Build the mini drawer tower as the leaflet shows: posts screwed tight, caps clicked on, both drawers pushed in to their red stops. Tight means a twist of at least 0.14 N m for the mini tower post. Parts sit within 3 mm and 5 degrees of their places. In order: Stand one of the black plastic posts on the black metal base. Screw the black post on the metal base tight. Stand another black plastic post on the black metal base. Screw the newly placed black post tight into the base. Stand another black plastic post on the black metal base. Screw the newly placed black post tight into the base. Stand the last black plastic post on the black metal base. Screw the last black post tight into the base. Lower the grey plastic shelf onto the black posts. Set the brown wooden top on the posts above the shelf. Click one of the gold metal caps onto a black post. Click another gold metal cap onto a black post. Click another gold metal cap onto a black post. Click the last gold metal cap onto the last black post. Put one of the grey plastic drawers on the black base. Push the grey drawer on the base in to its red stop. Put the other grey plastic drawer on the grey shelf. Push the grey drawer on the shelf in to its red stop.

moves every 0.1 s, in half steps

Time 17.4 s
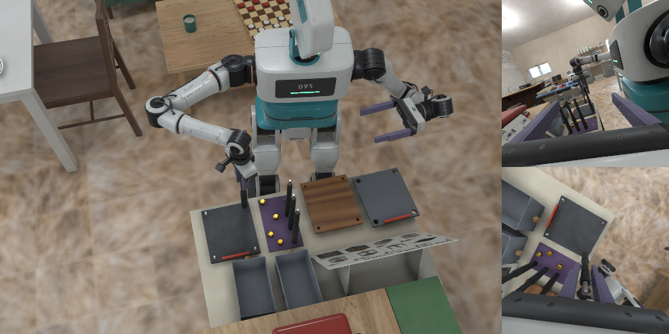C558 R481907479500600500437500578027e415846514 L589869513403507476478519596128e639914582

R500500500500388500500
R500500500500388500500
R500502500500388500500e499502501
R500500500500386500500
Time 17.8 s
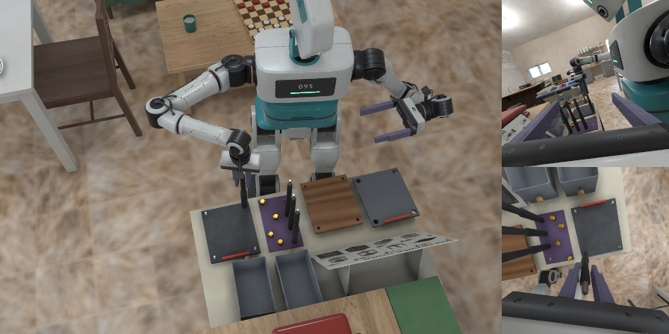C558 R481907479500600500400500504027e415846515 L589869513403507476478519596128e639914582

R500498500500386500500
R500500500500388500500
R500500500500388500500e499500501
R500500500500388500500
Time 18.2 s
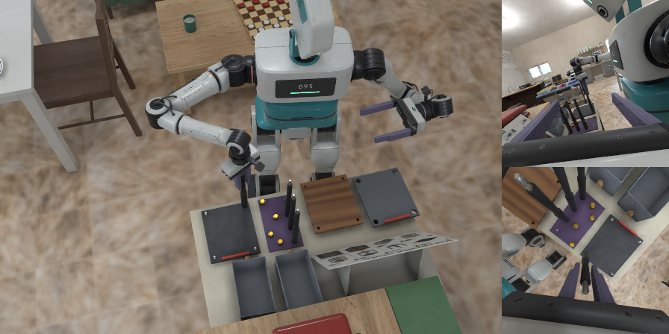C558 R481907480500600500432500427027e415847515 L589869513403507476478519596128e639914582

R500500500500388500500
R500502500500388500500
R501500499500386500500
R500500500500386500500e499498501
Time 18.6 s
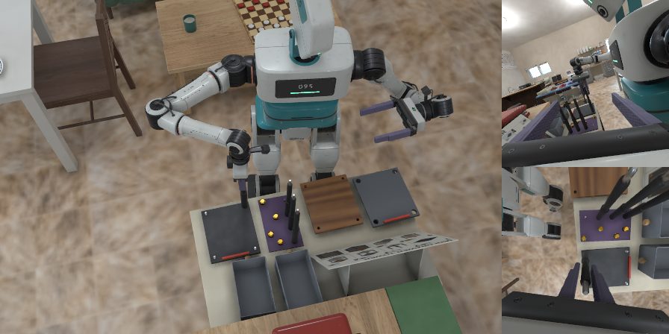C558 R481907479500600500511500401027e415848514 L589869513403507476478519596128e639914582

R500500500500388500500
R500500500500388500500
R500500500500388500500
R500500500500388500500
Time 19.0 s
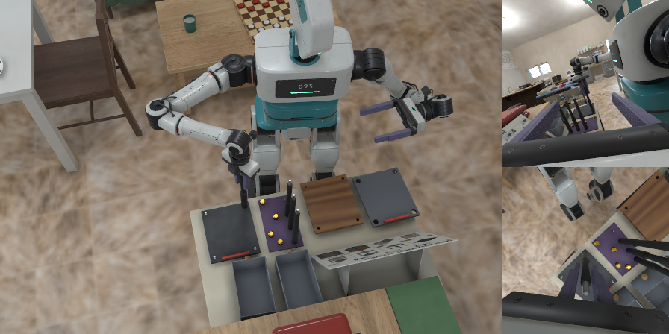C558 R481907479501600500582499443027e415849514 L589869513403507476478519596128e639914582

R500500500500388500500e501498499
R500500500500386500500
R500500500500386500500
R500500500500388500500
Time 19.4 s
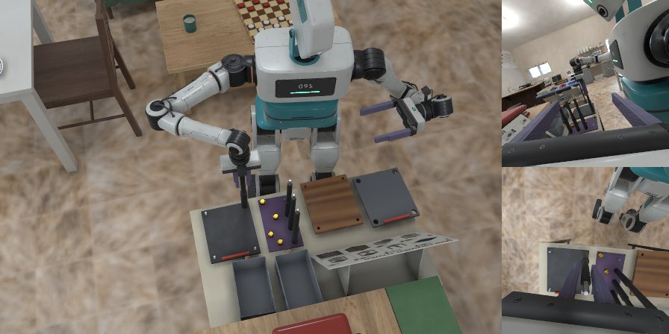C558 R481907479501600501597499525027e415849514 L589869513403507476478519596128e639914582

R500500500500392500473
R500500500499426501500
R500500500499470501500
R500500500
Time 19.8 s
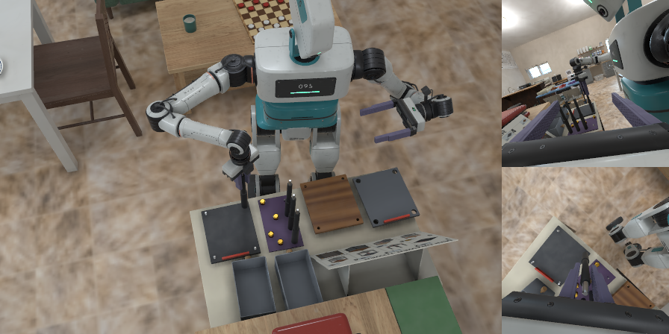C558 R481907479500600500569500572018e415850514 L589869513403507476478519596128e639914582

hold
hold
R500500500500504500500
R500500500500538500500e499492501 Le501500499
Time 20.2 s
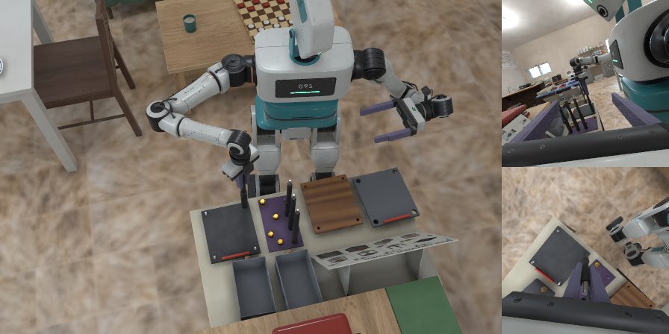C558 R481907479500600500573500569017e415850514 L589869513403507476478519596128e639914582

R500500500500584500500
R500500500500608500500
R500500500500612500500
R500500500500612500500e496494504
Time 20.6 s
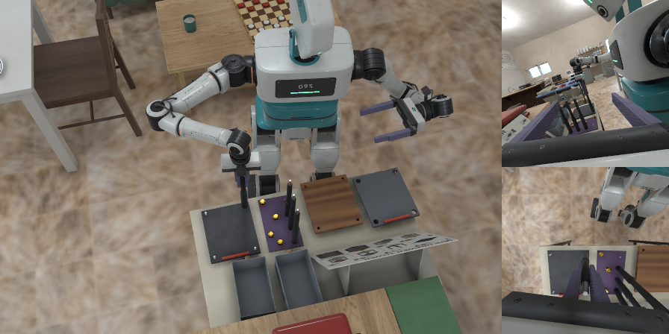C558 R481907480500600500600500506017e415850514 L589869513403507476478519596128e639914582

R500500500500614500500
R500500500500614500500
R500500500500612500500
R499500499500612500500e496494504
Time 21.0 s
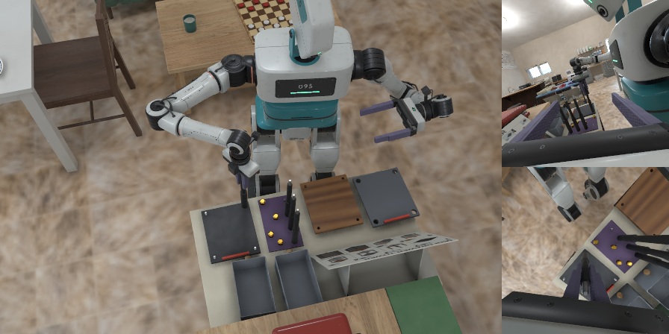C558 R481907479500600500562500422017e415849514 L589869513403507476478519596128e639914582

R499500499500614500500
R500500500500614500500
R500500500500612500500
R500500500500612500500e496494504
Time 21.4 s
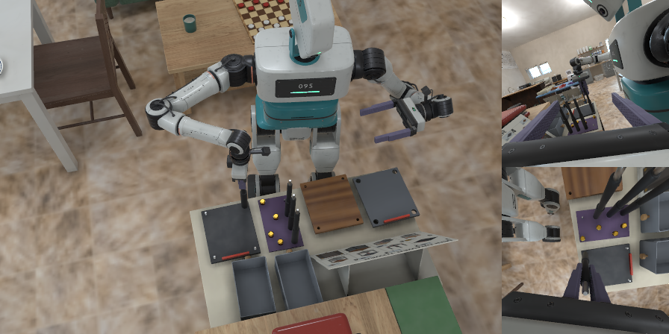C558 R481907479500600500481500402017e415848514 L589869513403507476478519596128e639914583

R500500500500614500500
R500500500500614500500
R500500500500612500500
R500500500500612500500e497494503
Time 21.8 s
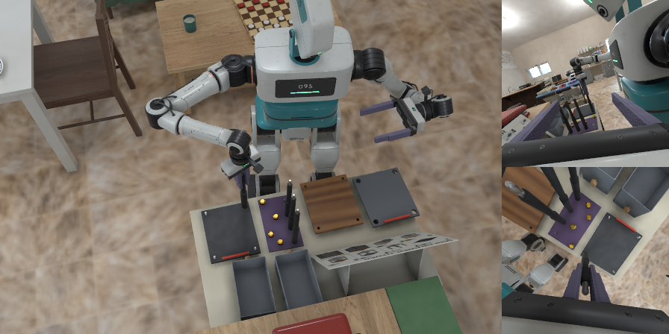C558 R481907479500600500413500450017e415847514 L589869513403507476478519596128e639914582

R500500500500612500500
R500500500500614500500
R500500500500614500500
R500500500500612500500e499494501
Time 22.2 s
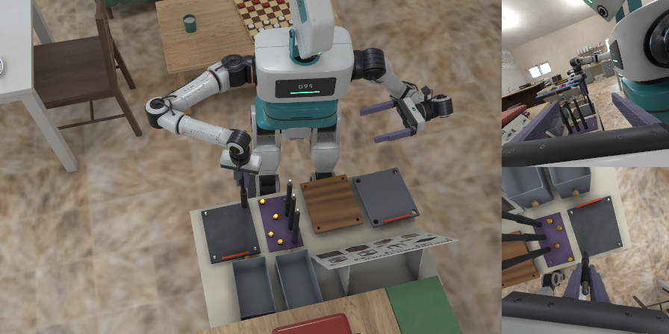C558 R481907479500600500406500533017e415847514 L589869513403507476478519596128e639914582

R500500500500612500500
R500500500500614500500
R500500500500614500500
R500500500500612500500e501488501
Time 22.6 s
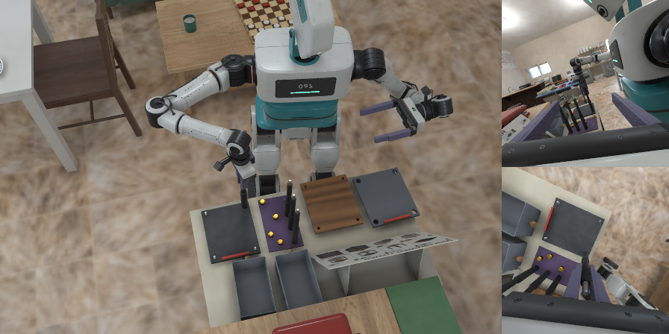C558 R481907479500600500464500593017e415846514 L589869513403507476478519596128e639914582

R500500500500610500500
R500500500500574500500
R500500500500528500500
R500500500500506500500
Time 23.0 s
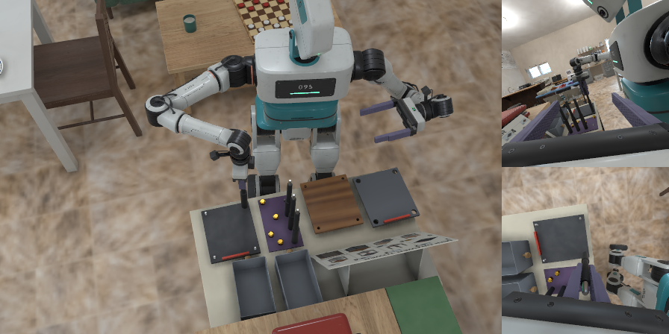C558 R481907479500600500507500600017e415844515 L589869513403507476478519596128e640915582

hold
R500500500500500500510
hold
hold
hold
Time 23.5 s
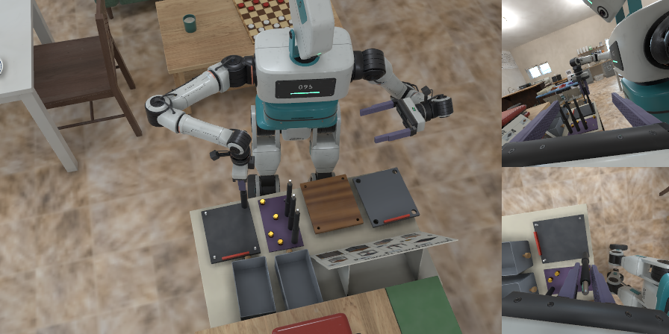C558 R481907479500600500507500600027e415844515 L589869513403507476478519596128e640915582

R500500500500496500500
R500500500500462500500
R500500500500416500500
R500500500500392500500
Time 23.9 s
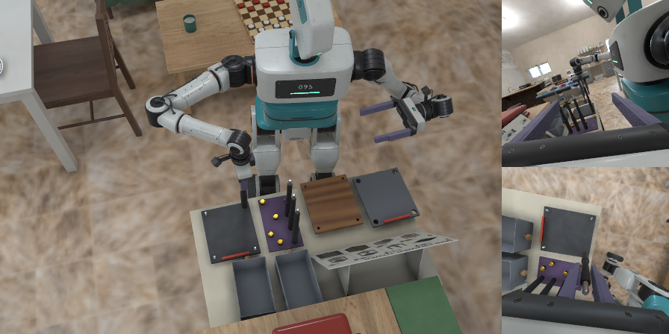C558 R481907479500600500466500594027e415845515 L589869513403507476478519596128e640915582

R500500500500388500500
R500500500500388500500e501500499
R500500500500388500500
R500502500500388500500
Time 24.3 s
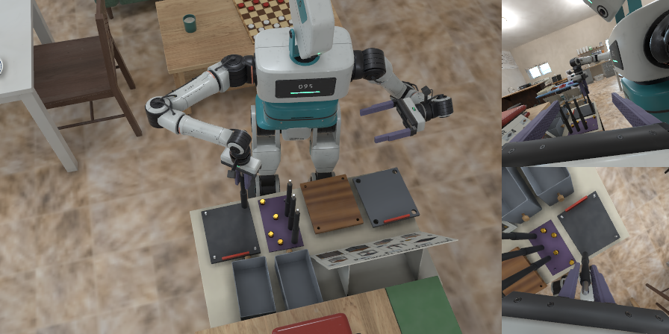C558 R481907479500600500407500536027e415846514 L589869513403507476478519596128e639914582

R500502500500388500500
R500500500500386500500e499500501
R500498500500386500500
R500498500499388499500
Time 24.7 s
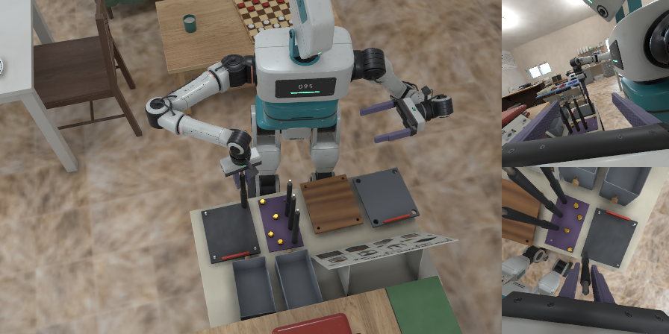C558 R481907479500600500407500462027e415847514 L589869513403507476478519596128e639914582

R500500500499388499500
R500502500500388500500
R500500500500388500500e500500500
R500500500500386500500
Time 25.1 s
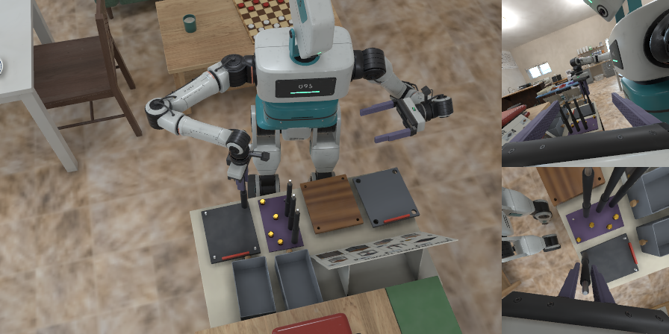C558 R481907479501600499478500402027e415848515 L589869513403507476478519596128e639914582

R500500500500386500500
R500500500500388500500
R500500500500388500500e500500500
R500500500500388500500
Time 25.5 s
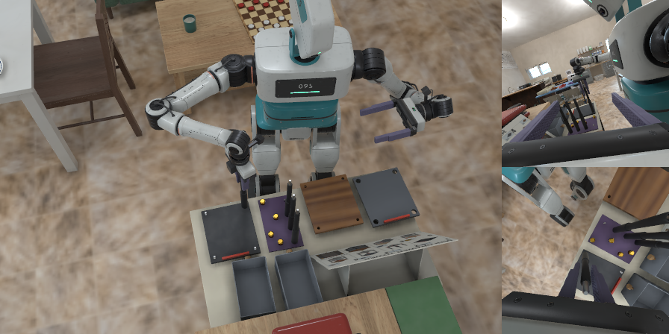C558 R481907479501600500560500420027e415848515 L589869513403507476478519596128e639914583

R500500500500388500500
R500500500500386500500
R500500500500386500500e501498499
R500500500500388500500
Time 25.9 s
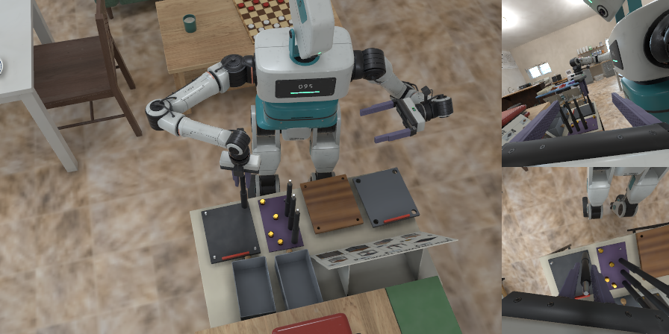C558 R481907480501600501600499493027e415849514 L589869513403507476478519596128e639914582

R500500500499388501500
R500500500499388501500
R500500500500390500473
R500500500500426500500
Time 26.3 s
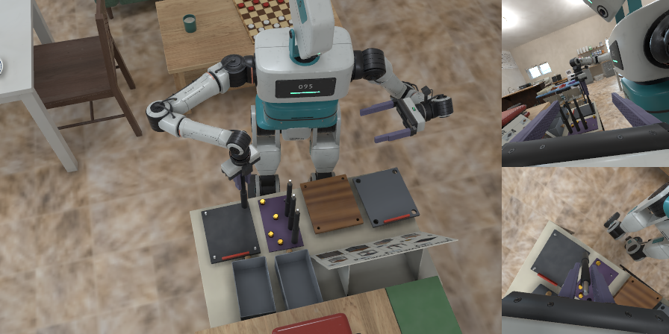C558 R481907479500600501574499567027e415850514 L589869513403507476478519596128e639914582

R500500500500470500500
hold
hold
hold
R500500500500504500500
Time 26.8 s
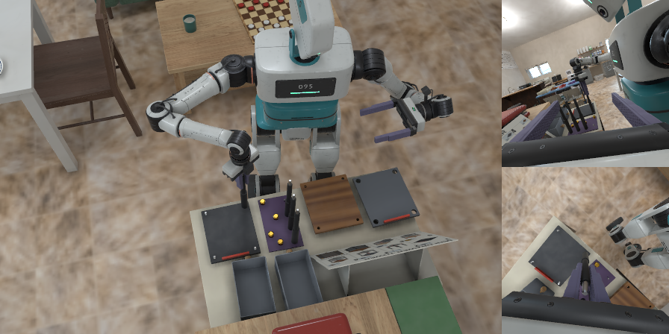C558 R481907479500600500569500572017e415850514 L589869513403507476478519596128e639914582

R500500500500540500500e497494503
R500500500500584500500
R500500500500606500500
R500500500500612500500e497496503
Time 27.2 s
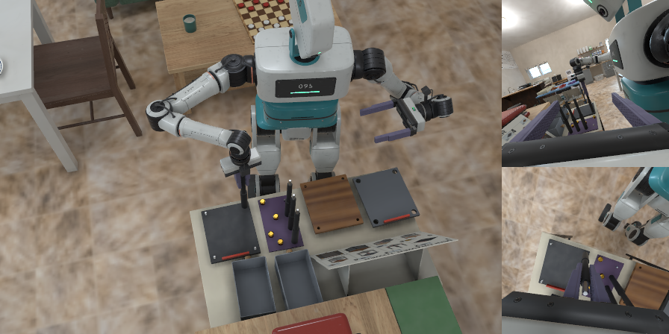C558 R481907480500600500596500527017e415850514 L589869513403507476478519596128e639914582

R500500500500614500500
R500500500500614500500
R500500500500612500500e496496504
R500500500500612500500
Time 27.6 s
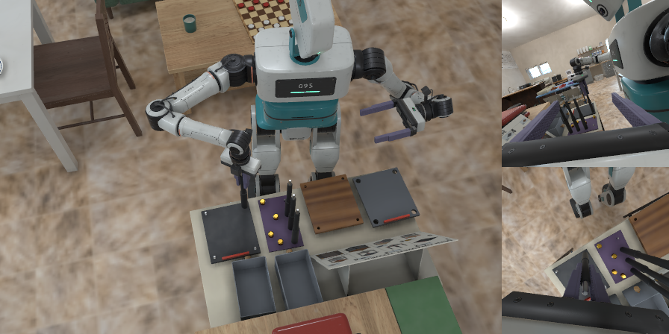C558 R481907480500600500584500445017e415849514 L589869513403507476478519596128e639914583

R500500500500614500500
R500500500500614500500e496496504
R500500500500612500500
R500500500500612500500
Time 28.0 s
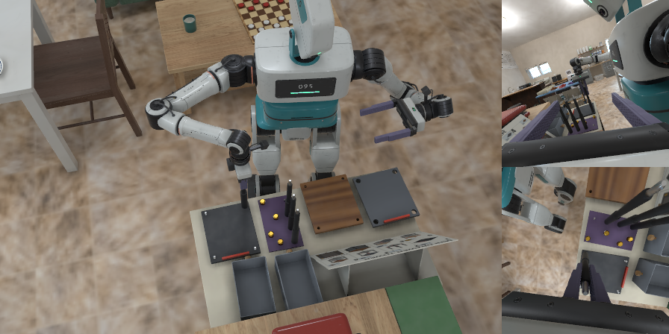C558 R481907479500600500523500403017e415848514 L589869513403507476478519596128e639914582

R499500499500614500500
R500500500500614500500e497494503
R500500500500612500500
R500500500500612500500
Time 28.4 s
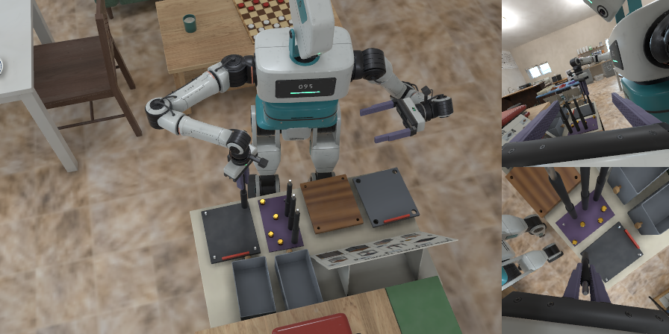C558 R481908479500600500433500426017e415847514 L589869513403507476478519596128e639914582

R500500500500614500500e499494501
R500500500500614500500
R500500500500612500500
R500500500500612500500
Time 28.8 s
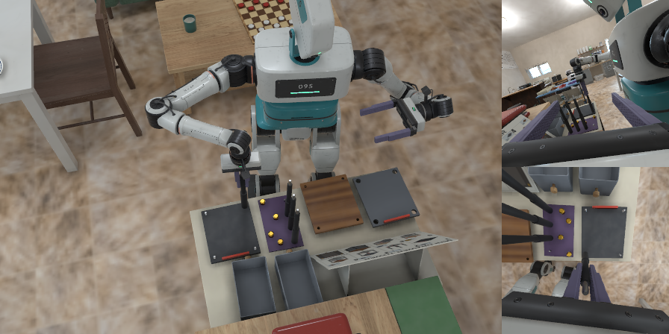C558 R481908479500600500400500502017e415847514 L589869513403507476478519596128e639914582

R500500500500612500500e499494501
R500500500500612500500
R500500500500614500500
R500500500500614500500
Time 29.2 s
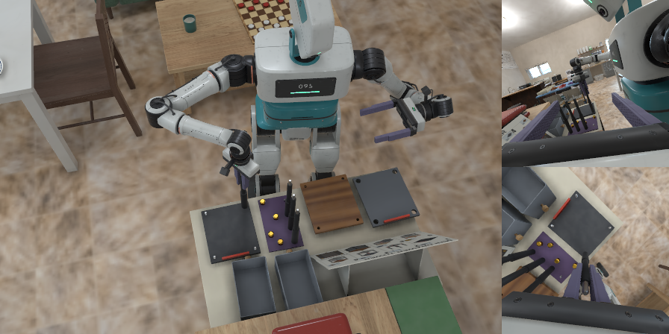C558 R481908479500600500436500577017e415846514 L589869513403507476478519596128e639914582

R500500500500612500500e499494501
R500500500500610500500
R500500500500576500500
hold
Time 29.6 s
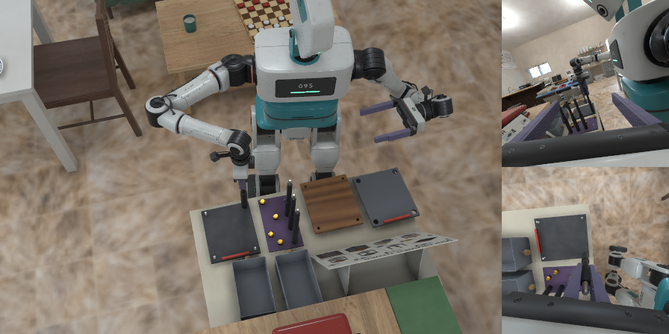C558 R481908479500600500505500600017e415845514 L589869513403507476478519596128e639914583

R500500500500504500500
hold
R500500500500500500510
hold
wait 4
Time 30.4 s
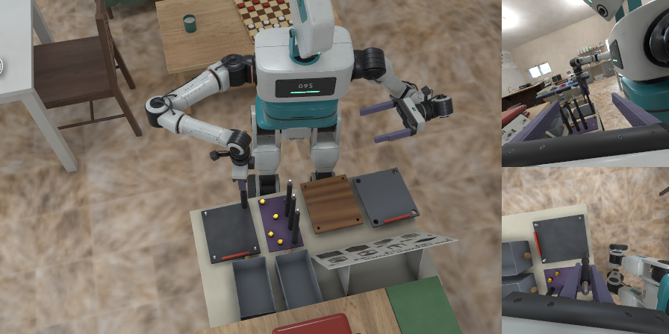C558 R481908479500600500507500600027e415845514 L589869513403507476478519596128e639914583

hold
hold
R500500500500498500500
R500500500500464500500
R500500500500422500500e499500501
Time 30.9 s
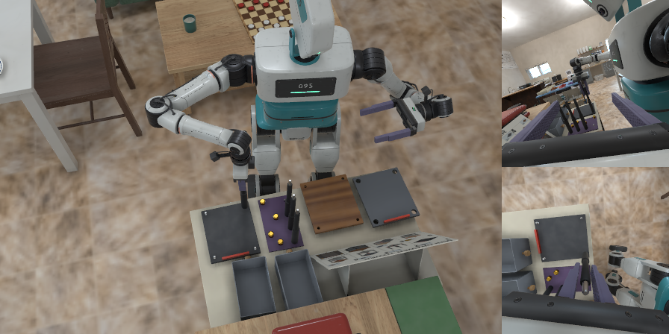C558 R481908479500600500496500600027e415845514 L589869513403507476478519596128e639914583

R500500500500400500500
R500500500500394500500
R500500500500394500500
R500500500500394500500e499500501
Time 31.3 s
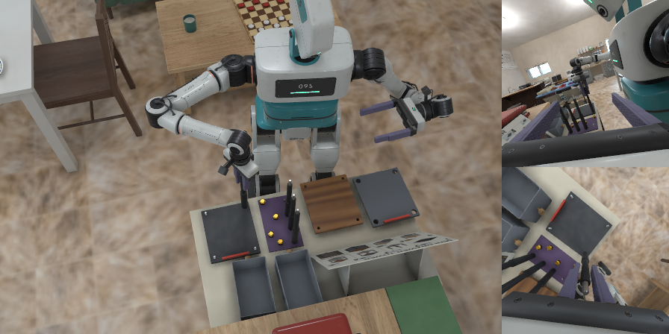C558 R481908479500600500427500568027e415846514 L589869513403507476478519596128e639914582

R500500500500394500500
R500500500500396500500
R500500500500396500500
R500500500500394500500e499500501
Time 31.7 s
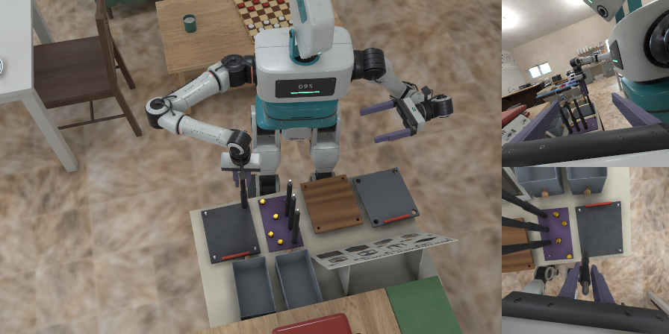C558 R481908479500600500400500495027e415847514 L589869513403507476478519596128e639914582

R500500500500394500500
R500500500499394499500
R500500500499394499500
R500500500500394500500
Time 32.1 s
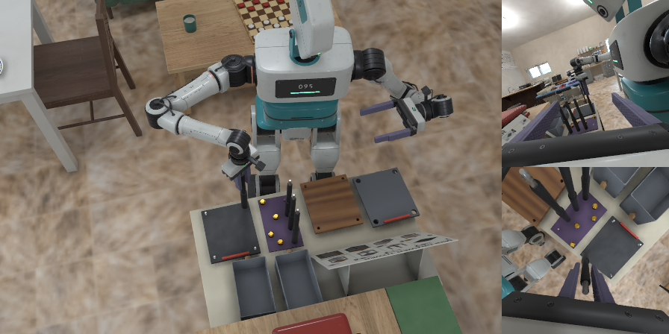C558 R481908480501600499435500424027e415848515 L589869513403507476478519596128e639914582

R500500500500394500500e500500500
R500500500500398500473
R500502500500432500500
R500502500500472500500
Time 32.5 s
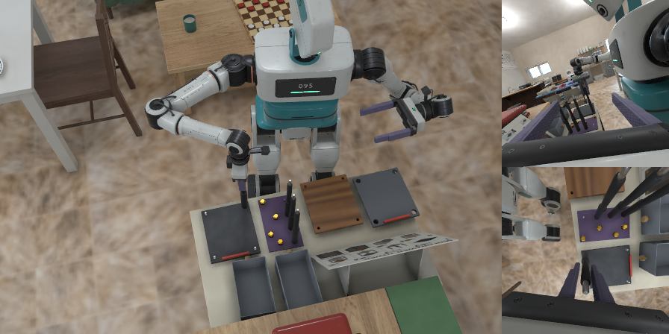C558 R481908479501600499495500400027e415848515 L589869513403507476478519596128e639914583

hold
hold
hold
R500498500500504500500
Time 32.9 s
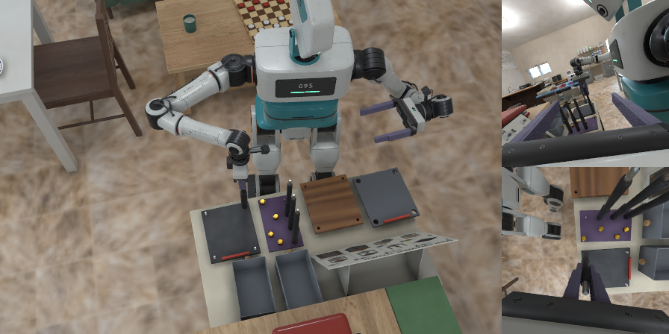C558 R481908479501600500501500400017e415848515 L589869513403507476478519596128e639914583

R500498500500536500500
R500498500500578500500
R500498500500600500500e504490499
R500498500500606500500
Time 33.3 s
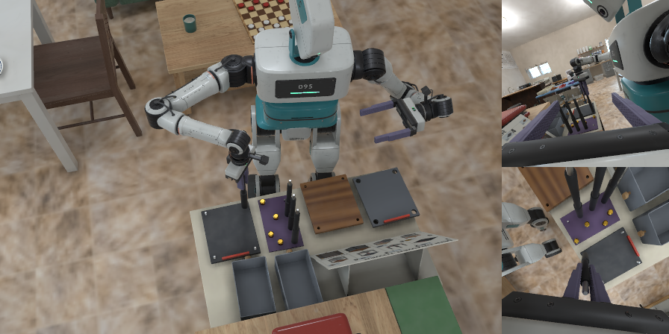C558 R481908479501600499445500417017e415848515 L589869513403507476478519596128e639915582

R500498500500606500500
R500498500500606500500
R500498500501606501500
R500498500500606500500e501492499
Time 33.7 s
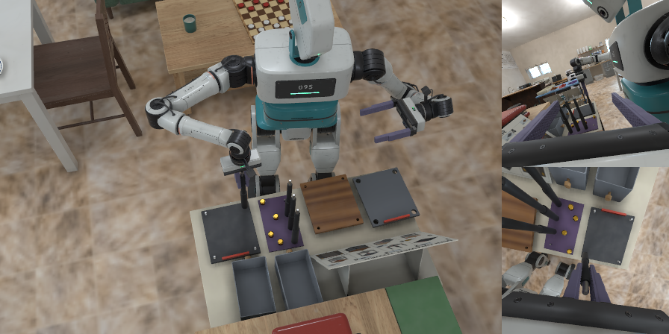C558 R481908479500600499402500482017e415847515 L589869513403507476478519596128e640915582

R500498500500606500500
R499498499500606500500
R500500500500606500500
R500498500500606500500e500494500
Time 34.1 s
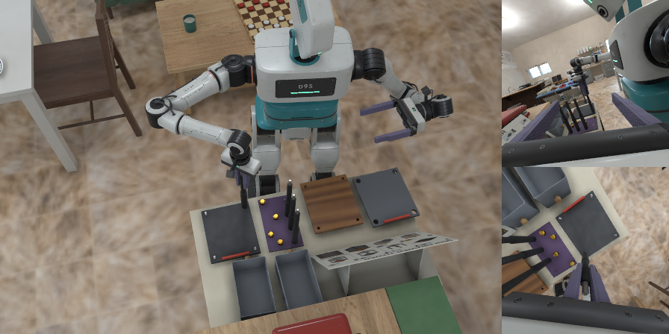C558 R481908479500600499419500558017e415846515 L589869513403507476478519596128e639914582

R500498500501606499500
R500500500500608500500
R500500500500608500500
R500500500500604500500e499494501
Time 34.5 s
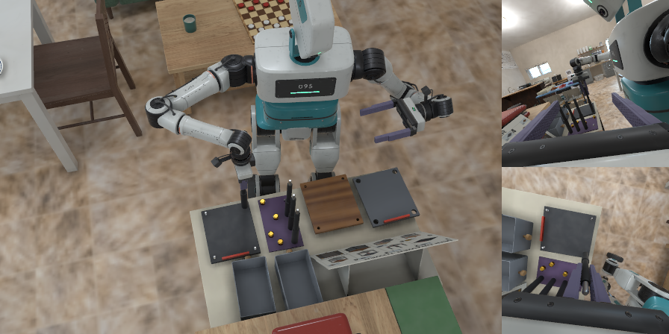C558 R481908479499600500485500599018e415846514 L589869513403507476478519596128e639914582

R500500500500572500500
R500500500500530500500
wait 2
R500500500500500500523
hold
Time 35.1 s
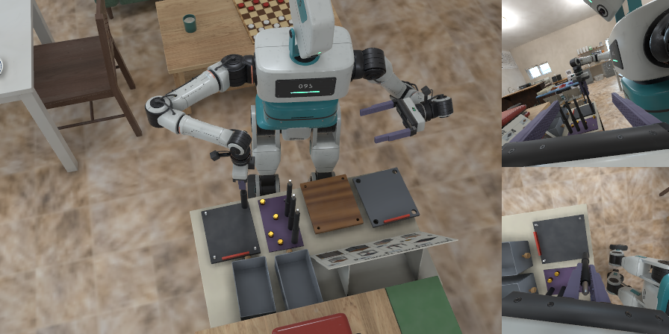C558 R481908479499600500507500600017e415845514 L589869513403507476478519596128e639914583

hold
hold
hold
hold
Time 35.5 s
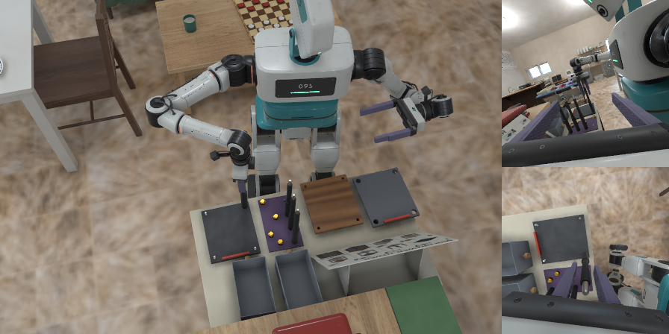C558 R481908479499600500507500600040e415845514 L589869513403507476478519596128e639914583

R500492500
R500474500
R500448500
R500420500
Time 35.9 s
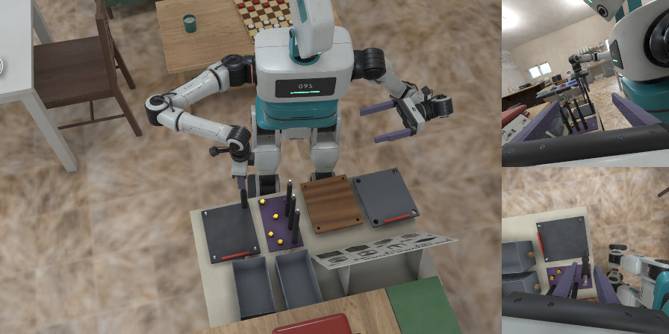C558 R481900479499600500507500600040e416843514 L589869513403507476478519596128e639914583

R503402500501494499500
R511400498501476499500e522446491
R523420496501450501500e529440487
R539458492500422503500
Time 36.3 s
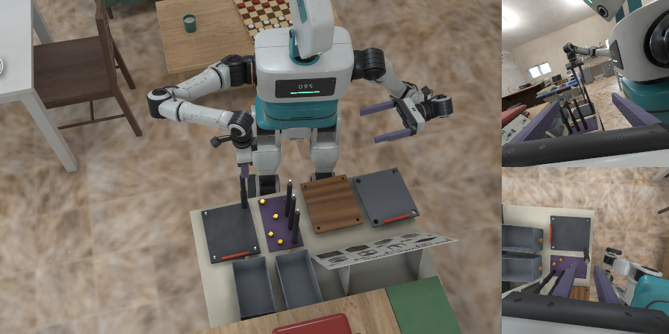C558 R485880479499600500480500598040e420832513 L589869513403507476478519596128e639914582

R547490490500402500500
R549502488501394499500
R549500488500394500500
R550500490499394499500e537486475
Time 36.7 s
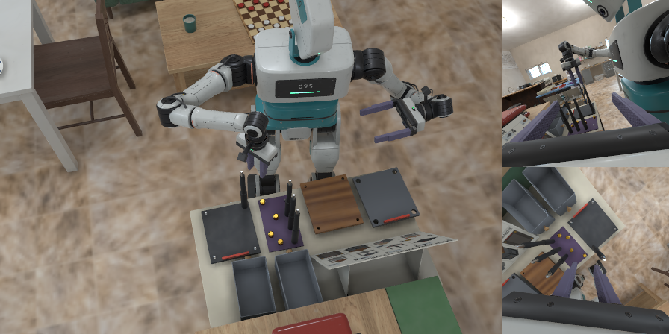C558 R496880476499600500416499554040e428832505 L589869513403507476478519596128e639914582

R550500490499394499500e535482479
R550500490499392499500e538498474
R550502490501392499500e541506471
R549500488500394500500e541490480
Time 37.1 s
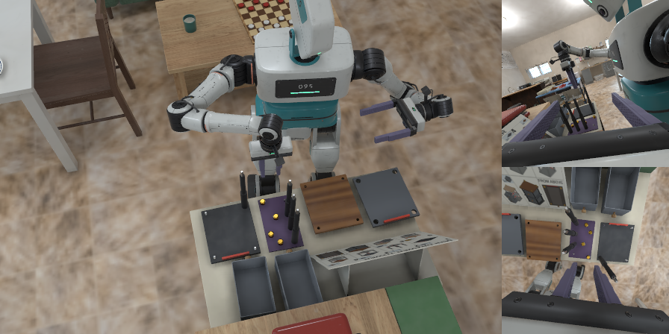C558 R507880474499600501403500475040e437831499 L589869513403507476478519596128e639914582

R549500488499394499500e541488482
R550500490499394499500e542500478
R547500490500398500500e544508477
R543500491500408500500e540494485
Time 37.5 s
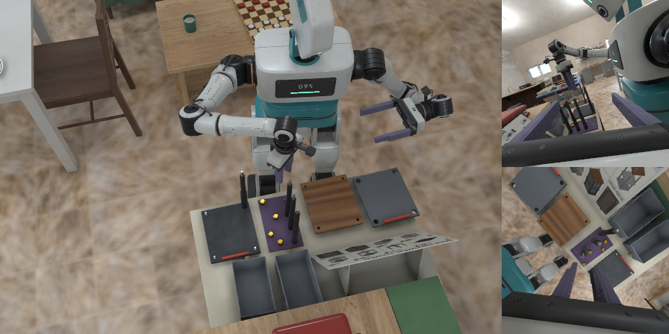C558 R517880472499600500449500414040e447830494 L589869513403507476478519596128e639914582

R534502493501426499500e529488493
R523508496500450497500e513496496
R513514496499472499500
R504510499500488500500
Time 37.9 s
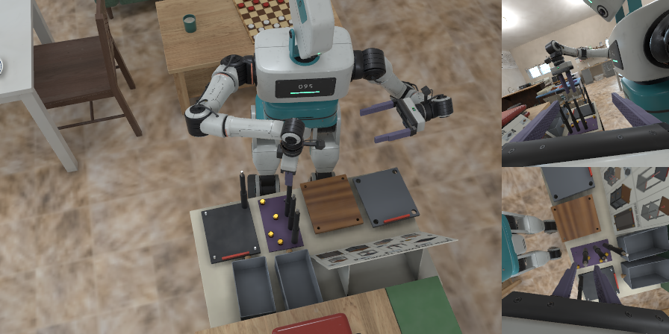C558 R522882471500600500479500402040e451829493 L589869513403507476478519596128e639914582

hold
hold
R500518500
R501538501499500499496
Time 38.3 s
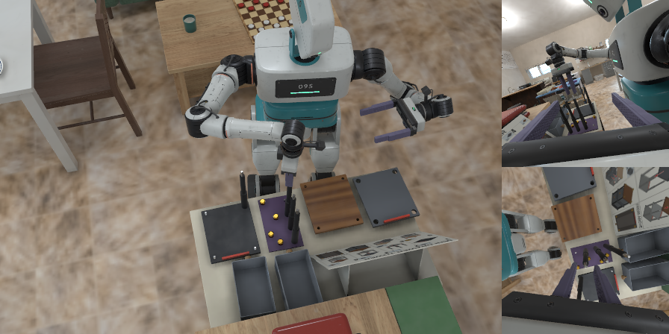C558 R522885471500600500480500402040e451830493 L589869513403507476478519596128e639914582

R500560500
R500574500500500500492
R500580500
R500576500
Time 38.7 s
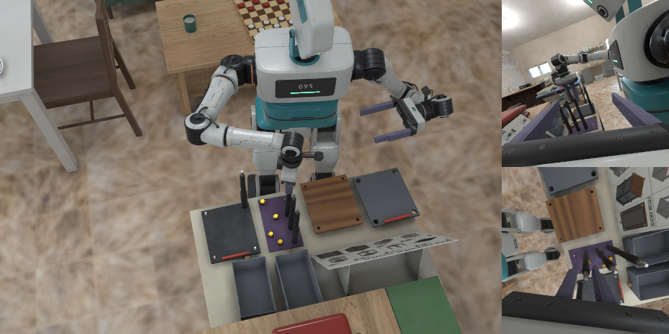C558 R522901471500600500481500402032e450837491 L589869513403507476478519596128e639914582

R499560499
R500542500
R500522500
R501506499500500500497
